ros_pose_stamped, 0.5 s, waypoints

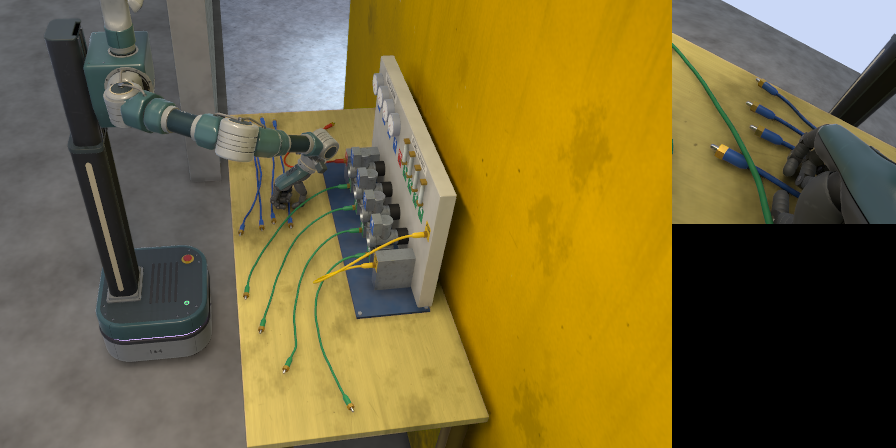R 485 -263 1, 0 -24 -97, -100 0 0, 7, tips 17 31 107, 18 63 108, 6 43 74, -10 40 66, -21 39 60. Base. Camera 348 -1707 1295, 14 72 -68, 99 -15 5
pose: {position: {x: 0.4847, y: -0.2634, z: 0.0011}, orientation: {x: 0.702, y: -0.701, z: 0.086, w: 0.086}}
gripper: {position: 0.0071}
thumb: {thumb_x: 0.0174, thumb_y: 0.0309, thumb_z: 0.1066}
index: {index_x: 0.0182, index_y: 0.0628, index_z: 0.1076}
middle: {middle_x: 0.0064, middle_y: 0.0431, middle_z: 0.0740}
ring: {ring_x: -0.0098, ring_y: 0.0401, ring_z: 0.0662}
little: {little_x: -0.0214, little_y: 0.0389, little_z: 0.0595}
base: {forward: 0.0000, left: 0.0000, turn_left: 0.000}

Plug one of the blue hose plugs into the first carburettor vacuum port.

pose: {position: {x: 0.4843, y: -0.3225, z: -0.0026}, orientation: {x: 0.702, y: -0.701, z: 0.086, w: 0.085}}
gripper: {position: 0.0068}
thumb: {thumb_x: 0.0173, thumb_y: 0.0309, thumb_z: 0.1066}
index: {index_x: 0.0180, index_y: 0.0620, index_z: 0.1080}
middle: {middle_x: 0.0064, middle_y: 0.0433, middle_z: 0.0737}
ring: {ring_x: -0.0098, ring_y: 0.0406, ring_z: 0.0656}
little: {little_x: -0.0209, little_y: 0.0389, little_z: 0.0593}
